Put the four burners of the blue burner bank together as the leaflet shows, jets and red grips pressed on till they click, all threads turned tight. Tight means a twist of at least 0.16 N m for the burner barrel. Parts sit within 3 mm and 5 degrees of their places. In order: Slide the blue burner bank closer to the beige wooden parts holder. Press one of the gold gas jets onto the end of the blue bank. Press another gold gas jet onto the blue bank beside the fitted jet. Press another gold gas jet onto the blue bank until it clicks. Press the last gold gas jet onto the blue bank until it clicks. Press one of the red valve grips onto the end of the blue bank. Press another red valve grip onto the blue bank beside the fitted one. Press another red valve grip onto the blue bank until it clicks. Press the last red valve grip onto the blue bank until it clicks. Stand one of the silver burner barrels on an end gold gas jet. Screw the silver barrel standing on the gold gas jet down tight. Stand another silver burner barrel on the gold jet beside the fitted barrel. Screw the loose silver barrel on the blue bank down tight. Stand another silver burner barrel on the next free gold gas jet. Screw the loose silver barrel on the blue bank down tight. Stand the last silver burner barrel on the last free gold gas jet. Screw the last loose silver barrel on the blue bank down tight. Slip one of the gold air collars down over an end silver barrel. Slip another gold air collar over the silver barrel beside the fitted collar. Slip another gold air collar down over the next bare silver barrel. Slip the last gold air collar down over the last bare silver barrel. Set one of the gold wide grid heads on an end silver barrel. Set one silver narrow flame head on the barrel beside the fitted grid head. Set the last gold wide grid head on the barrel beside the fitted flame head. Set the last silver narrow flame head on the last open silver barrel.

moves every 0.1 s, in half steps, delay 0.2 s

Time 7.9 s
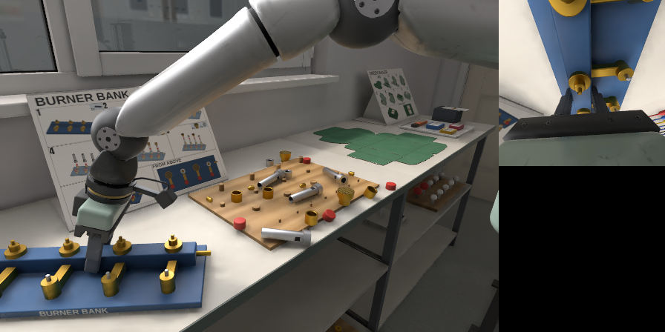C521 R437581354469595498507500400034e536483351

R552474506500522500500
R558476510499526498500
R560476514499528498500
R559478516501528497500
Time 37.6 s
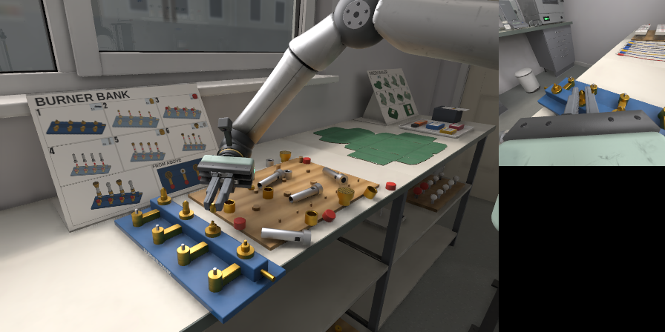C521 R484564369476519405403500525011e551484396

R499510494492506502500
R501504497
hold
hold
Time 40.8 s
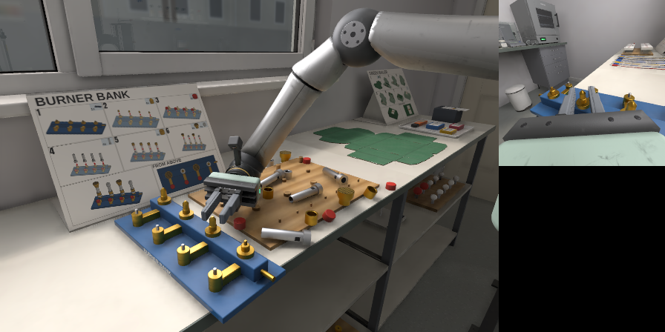C521 R485567368474512404403499526024e551490398

R528506573553450495500
R531510578555448500500
R531512583556448507500
R528512586556446511500
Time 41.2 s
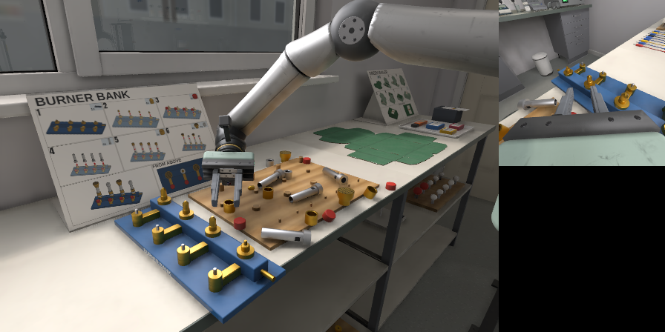C521 R491568384508547412400499490032e548489393

R524512588555446518500
R522512589551446524500
R521512590549446528500
R516512590546448531500
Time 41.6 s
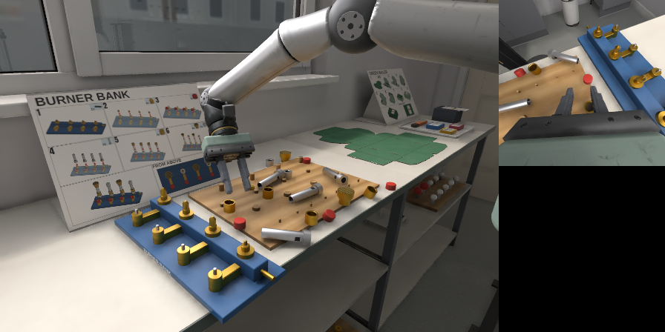C521 R497570403528580447413499451032e546483386

R513514589544448537500
R513514587539448541500
R511514574531454538500
R508514558524462531500e522458500
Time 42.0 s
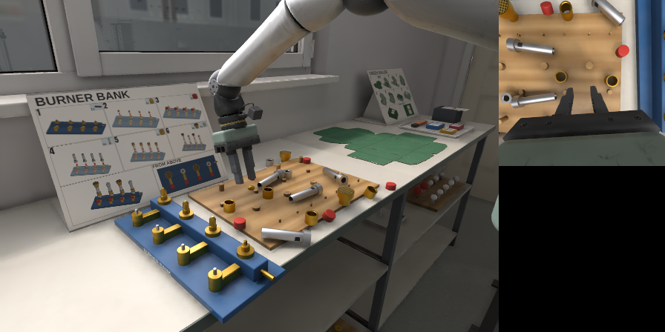C521 R500573423516598486439499421032e548467381

R504518536515476522500
R502518519508488512500
R500512509
hold
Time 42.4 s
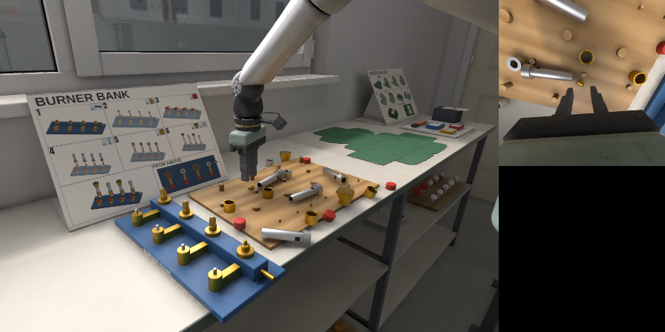C521 R501576432500600500456500410032e552462383

hold
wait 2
R501510497500498500500
R501520497500496500500
R499526498
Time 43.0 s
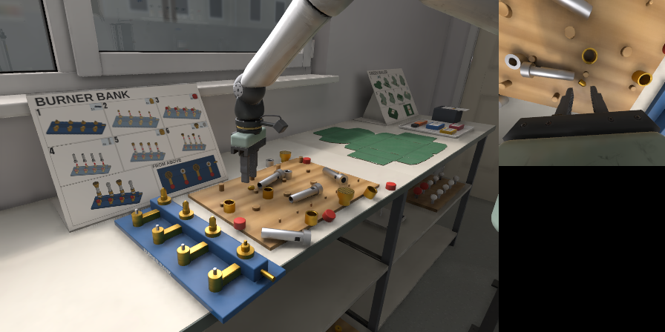C521 R501577432500600500456500410032e552463383

R498526501
R500522500
R500514500
R500506500
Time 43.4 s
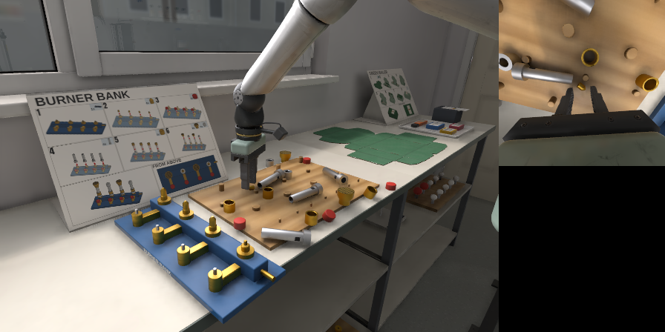C521 R501583432500600500458500409032e551466384

hold
hold
hold
hold
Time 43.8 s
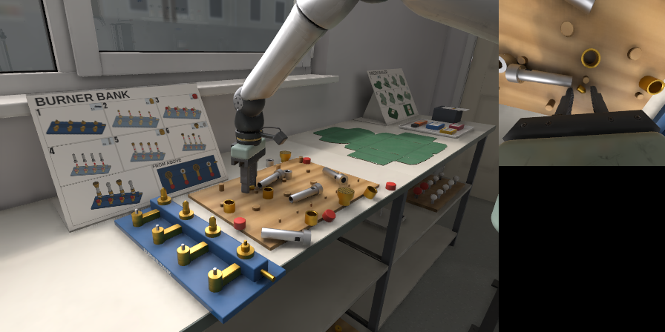C521 R501584432500600500458500409032e550467384

R500500500500500500468
hold
hold
hold
R496496502
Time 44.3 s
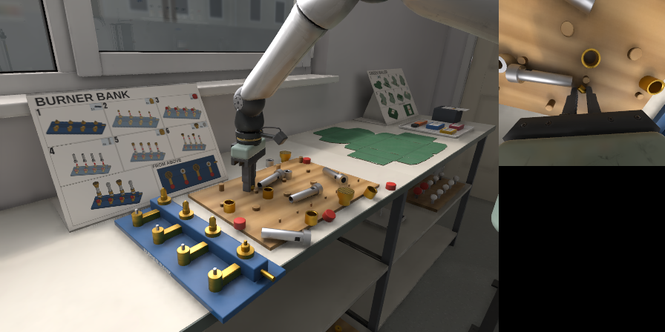C521 R501584432500600500458500409015e550467384

R491486504
R481484511
R465492519500498500500
R465506519
R483514510
